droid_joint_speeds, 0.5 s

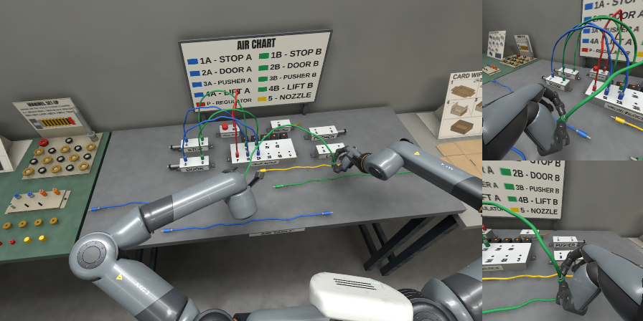R joints 113 94 -113 107 -89 38 -108, 595 -227 102, 18 47 -87, 92 -40 -3, 0, tips 16 35 108, 25 58 109, 6 45 63, -13 42 57. L joints 94 80 -76 126 -116 83 -47, 528 136 104, 40 -34 -85, -62 -78 2, 1, tips 16 -34 107, 25 -57 109, 6 -46 63, -14 -43 56. Torso joints 516. Base. Camera 33 140 854, 64 -3 -77, -8 -100 -3

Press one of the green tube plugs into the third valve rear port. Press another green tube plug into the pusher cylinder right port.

[0.05, 0.15, 0.02, 0.24, -0.16, 0.02, 0.46, 1.00, 0.000, 0.000, 0.000, 0.000, 0.000, 0.000, 0.000, 0.000, 0.000, 0.000, 0.000, 0.000, 0.29, -0.62, -0.15, -0.12, 0.20, 0.82, 1.39, 1.00, 0.002, -0.014, -0.011, -0.002, 0.014, -0.013, 0.000, 0.000, 0.000, 0.000, 0.000, 0.000, 0.001, 0.000, 0.000, 0.000]
